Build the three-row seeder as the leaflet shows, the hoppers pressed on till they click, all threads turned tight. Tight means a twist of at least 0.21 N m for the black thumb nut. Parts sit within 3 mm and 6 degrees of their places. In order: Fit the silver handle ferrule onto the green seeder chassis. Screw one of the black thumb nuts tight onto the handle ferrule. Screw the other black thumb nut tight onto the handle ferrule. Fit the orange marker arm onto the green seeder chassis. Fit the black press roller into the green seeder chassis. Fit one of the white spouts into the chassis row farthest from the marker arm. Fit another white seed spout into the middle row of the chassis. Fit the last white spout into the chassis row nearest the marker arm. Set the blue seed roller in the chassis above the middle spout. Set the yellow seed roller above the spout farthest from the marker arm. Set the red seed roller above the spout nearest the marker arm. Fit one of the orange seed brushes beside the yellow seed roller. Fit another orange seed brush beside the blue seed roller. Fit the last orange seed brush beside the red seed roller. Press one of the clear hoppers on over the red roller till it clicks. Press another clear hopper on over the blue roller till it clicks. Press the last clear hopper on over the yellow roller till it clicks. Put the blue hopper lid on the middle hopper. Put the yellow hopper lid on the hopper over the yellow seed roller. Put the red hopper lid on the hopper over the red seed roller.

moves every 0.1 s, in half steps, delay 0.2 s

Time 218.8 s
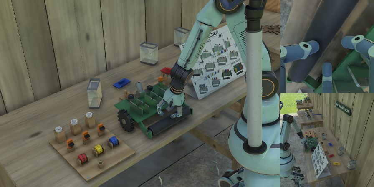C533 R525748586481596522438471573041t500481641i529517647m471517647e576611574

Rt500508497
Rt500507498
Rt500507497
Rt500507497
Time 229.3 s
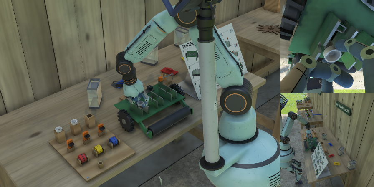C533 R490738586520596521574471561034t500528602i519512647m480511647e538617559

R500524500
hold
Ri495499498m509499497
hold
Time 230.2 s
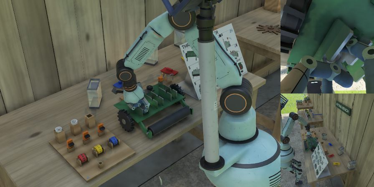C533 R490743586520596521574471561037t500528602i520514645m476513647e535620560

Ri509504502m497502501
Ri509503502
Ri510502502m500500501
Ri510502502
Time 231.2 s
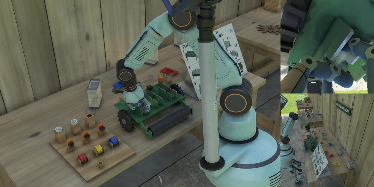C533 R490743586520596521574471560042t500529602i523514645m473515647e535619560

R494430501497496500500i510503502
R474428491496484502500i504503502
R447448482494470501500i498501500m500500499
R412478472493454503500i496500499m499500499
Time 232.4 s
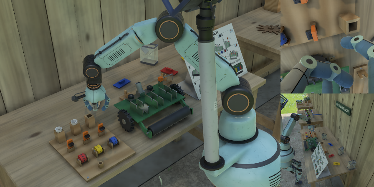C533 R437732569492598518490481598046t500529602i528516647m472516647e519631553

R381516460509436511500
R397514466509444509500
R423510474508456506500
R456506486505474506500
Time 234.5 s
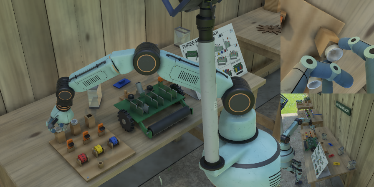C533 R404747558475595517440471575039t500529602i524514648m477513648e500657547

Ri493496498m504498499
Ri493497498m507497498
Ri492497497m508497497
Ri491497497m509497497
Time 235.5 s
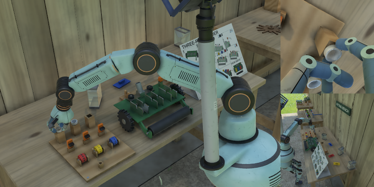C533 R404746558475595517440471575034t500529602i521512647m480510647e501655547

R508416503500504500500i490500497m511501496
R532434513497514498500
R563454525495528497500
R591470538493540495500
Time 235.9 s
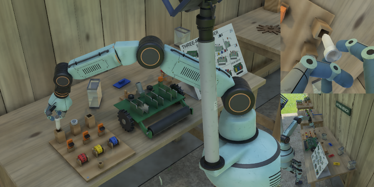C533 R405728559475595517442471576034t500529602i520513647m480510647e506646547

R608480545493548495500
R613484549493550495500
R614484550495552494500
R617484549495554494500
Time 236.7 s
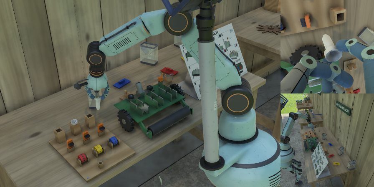C533 R456717579495598521510480597034t500529602i520513647m480511647e536618555

R616486548503552495500
R614488550505552496500
R614492550505552496500
R617496549508552496500
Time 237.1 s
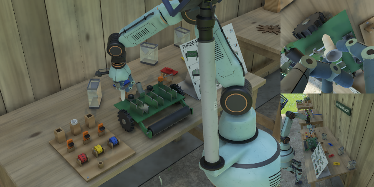C533 R479714588504597523543477588034t500528602i520513647m480511647e551610556

R609504546510550497500
R579526534507536497500
R548552522504522498500
R522568511502510497500
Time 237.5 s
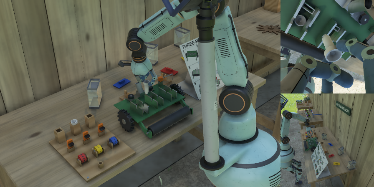C533 R505716599515596524572473563034t500529602i520513647m480511647e561607556

R506566502
R500542500
hold
hold
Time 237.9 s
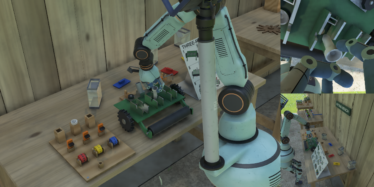C533 R508728600518595524575471560034t500528602i520513647m480511647e555609560

hold
R500510500496502499500
R500520500491502499500
R499524502493500500500
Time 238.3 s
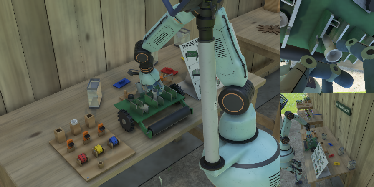C533 R507729600517595524575471560034t500529602i520513647m480511647e554610560

R500524500
R501532498
R500540500
R500546500
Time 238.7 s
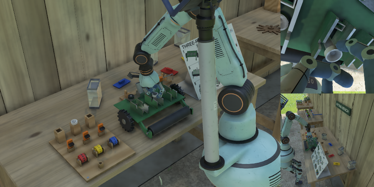C533 R507734600518596520575474561034t500529602i520513647m480511647e550612562

R500540500
R500524500
R500508500500500500500
Ri494499498m509499497
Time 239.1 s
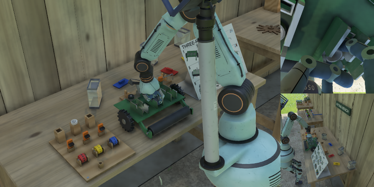C533 R507743600518596520575473561034t500528602i520514647m480511647e545615565

Rt500500499
Rt500499500i504503500m496503500
Ri503502499m497502499
Rt500500501i504502499m497502499
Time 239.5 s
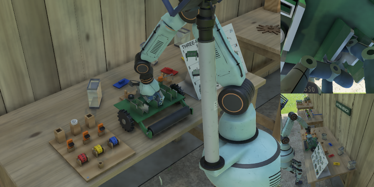C533 R507743600518596521575473560036t500528602i520515646m478512647e545615565

Ri505502500m496502499
Ri507503501m495503500
Rt500500499i509503503m497502501
Rt500499498i509503502
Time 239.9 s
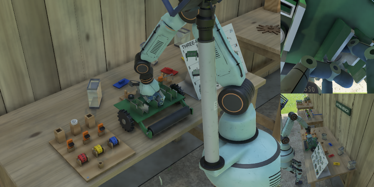C533 R507743600518596520575473561040t500528602i521515645m474515646e545615565

Rt500499499i509503502
Rt500500501i509503502m501499500
Ri509503502
hold
Ri509504502
hold
R499494502t500499499
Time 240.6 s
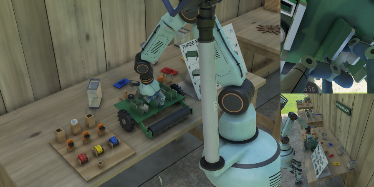C533 R507743600518596520575473560041t500528601i522515646m473515647e545615565

R499460502
R494428501498496499500t500500501i508505502
R471426492497484500500
R441446480493470503500i499499500m499501500
R406472470492452504500i497497499
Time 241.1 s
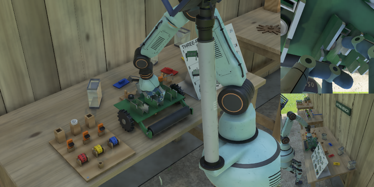C533 R506733600517596520573474563047t500528602i531519648m473515647e551611561

R385492462492438504500
R374500457494432505500i498498499
R371506457495432507500
R373512458497432508500
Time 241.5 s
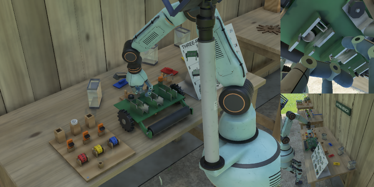C533 R485728592507598520544479587046t500528602i529517647m473516647e544614560

R375518458501432508500
R375522458504432508500i500499500
R374522456506432509500
R374522456507432510500
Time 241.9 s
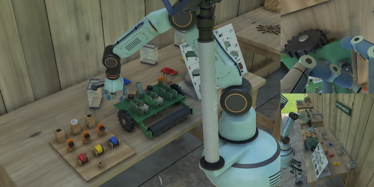C533 R456730583493598519496481598046t500528602i528517647m473516647e530623558

R379522460509434509500
R397518466510444507500
R423514474510458507500
R456508486505476506500
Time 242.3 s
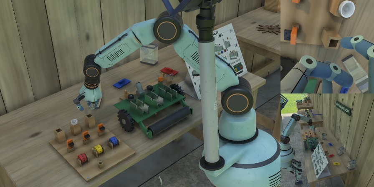C533 R429735574480596517450475583046t500528602i528516647m473516647e516634555

hold
hold
R500500500
R498504499
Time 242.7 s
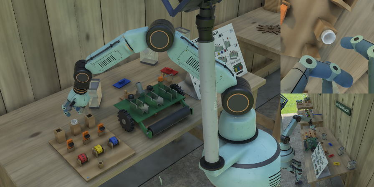C533 R421736572475595517439471574046t500528602i528516647m473516647e514637554

R492524497
R489546495498502499500
R491552496
R496546499
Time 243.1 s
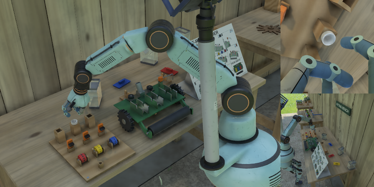C533 R420739571475595517440471574046t500528602i528516647m473516647e511640554

R500526500
R502508501
hold
R500500500
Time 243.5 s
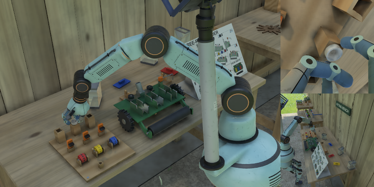C533 R419747571475595517440471575046t500528602i528516647m473516647e509644554

Ri496498501m504498501
hold
Ri496498501m505497500
Ri495497500m506497499
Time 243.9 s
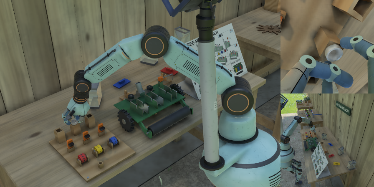C533 R419747571475595517440471575042t500528602i526515647m475515648e509644554

Ri494497499m506497499
Ri494497499
Ri493497499m505497499
Ri493497498m507496498
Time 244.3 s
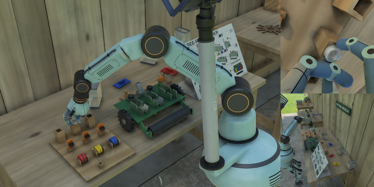C533 R419747571475595517440471575036t500528602i522512647m479512647e509644554

Ri492497497m508496497
Ri491497497m508496497
Rm509496497
Ri490498497m509497497
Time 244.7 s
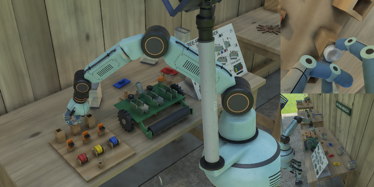C533 R419747571475595517440471575034t500528602i521511648m480511647e509644554

Ri490499497
R501494498i489500497m509498497
R500460500
R500424500i489500497m509499497
R502408501500502500500
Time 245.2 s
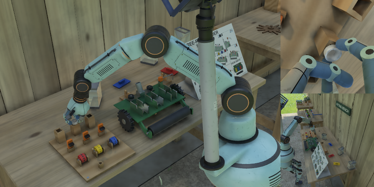C533 R419744571475595517440471575034t500528602i521513648m480510647e510642554

R508416503500504500500i490498497m510500497
R534434514498514499500i491497497m511501497
R566454528495528497500i491496497
R594468540493540495500i492496497
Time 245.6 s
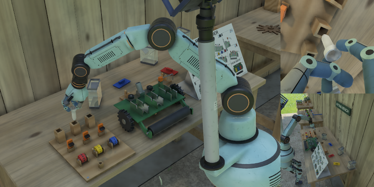C533 R423726572476595517444472578034t500528602i521513648m480511647e517633554

R608476548492548494500
R616478551492552494500
R617480549495552494500
R619480550496552495500
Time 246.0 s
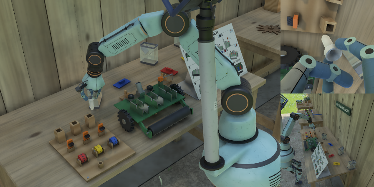C533 R445720582484597519473477594034t500528602i522510648m482513647e532621557

R616480551499552494500
R616482551499552494500
R617484549501552496500
R617488549502552494500
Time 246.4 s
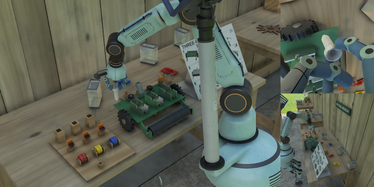C533 R472716593495598521511479597034t500528602i522510648m482513647e547612558

R619494550503552495500
R619498553505552496500
R619500553507554497500
R616500551508552496500
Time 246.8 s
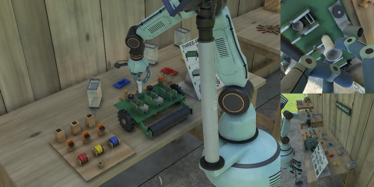C533 R499714604506597523546477585034t500528602i522510648m482513647e561607557

R611504547508548496500
R583526535507536497500
R553550523507524497500
R522566511
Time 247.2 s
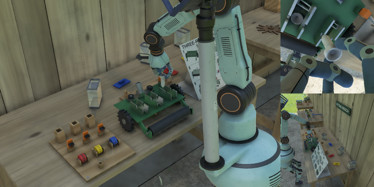C533 R522716613515596524572473563034t500528602i522510648m482513647e568605556

R507568505501504498500
R500542500
R500514500
hold
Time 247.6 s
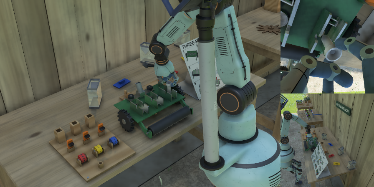C533 R525729614517595525575471559034t500528603i522510648m482513647e562608561

R500500500
hold
R501504498499498504500
R502506497498498506500
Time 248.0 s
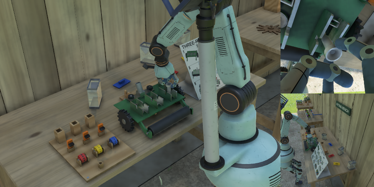C533 R525729614517595525575471559034t500528602i522510648m482513647e562608561

R501506498
R500508500
R500516500
R501524498
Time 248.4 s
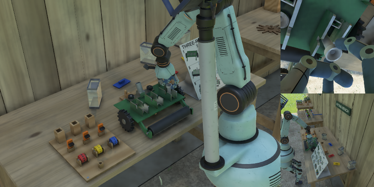C533 R525730614515596524575473560034t500528602i522510648m482513647e562608561

R500532500
R500540500
R500544500
R500540500
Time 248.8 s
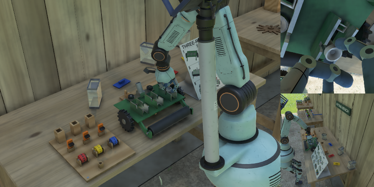C533 R525737614515596524575473560034t500528602i522510648m482513647e558610565

R500524500
hold
hold
hold
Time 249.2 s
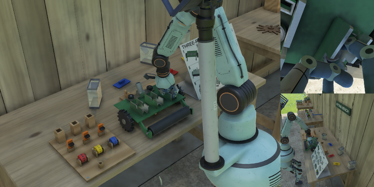C533 R525743614515596524575473560034t500528602i522510648m482513647e554612568

Ri504502500m496503500
Ri503502499m496502499
Ri503502499
Rt500500499i504502499m496502499
Ri505503500m494504501
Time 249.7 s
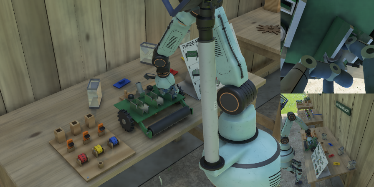C533 R525743614515596524575473560038t500528602i524511647m479515647e554612568

Rt500500501i507503501m494504501
Rt500500501i509504502m496502501
Ri509503502m497502501
Ri510503502m496502501
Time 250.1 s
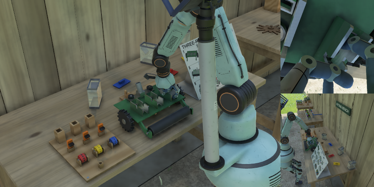C533 R525743614515596524575473560043t500528602i525513646m473518647e555612568

Rm497502501
Ri510502502m498502501
Rm500502500
R498496503i511501502m501502500
R498464503m503502499
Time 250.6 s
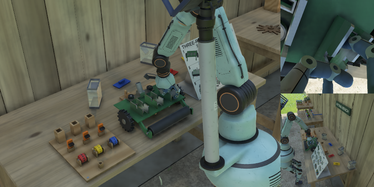C533 R525743614515596525576473560046t500528603i527514647m470519648e555612568

R496432502i511500501m504502499
R486428485
R467444467i496502500m499499501
R440470443497500498500i494503499m497498500
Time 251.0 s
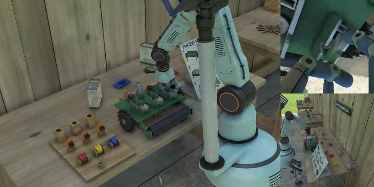C533 R524731613514596524576473560052t500528603i538514648m474520647e561608562

R419490420i494503499m496498500
R411502412498500496500m497499499
R410504409498500496500i499501499
R410506409495500497500
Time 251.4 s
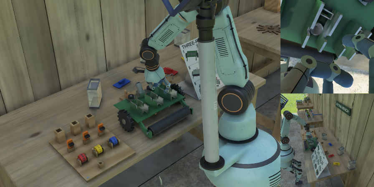C533 R508727597516596524575472560050t500528603i531517648m470518647e556609558

R411508412
R411512412497500498500
R410516409495500497500
R414526414
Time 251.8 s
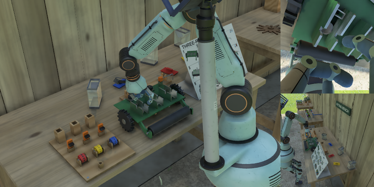C533 R488729577519596522574471561050t500528603i531518647m469518647e542614555

R416536415497500498500
R421552421
R427566426497500498500
R440562440
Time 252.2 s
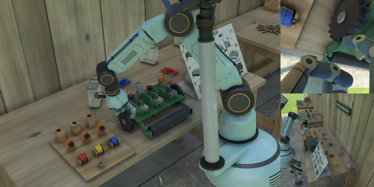C533 R470736559522595520573470561051t500528603i531518647m469518647e525625549

R457546457
R477526477
hold
R500500500
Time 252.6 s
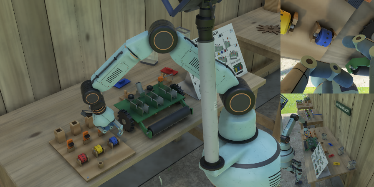C533 R460746549523595520573470561050t500528603i531518647m469518647e514635544

hold
R500504500
R498524499498498499500
R498544496
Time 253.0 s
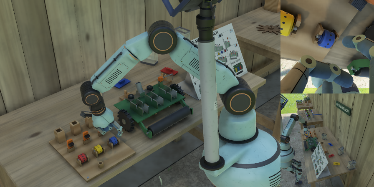C533 R460747549522596519573471562050t500528603i531518647m469518647e514635544

R497550498
R498544499
R500526500
hold
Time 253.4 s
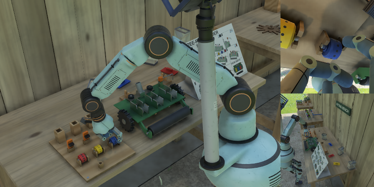C533 R459756548523596519572470562051t500528603i531518647m469518647e510640544

hold
hold
Ri495497500m505497500
hold
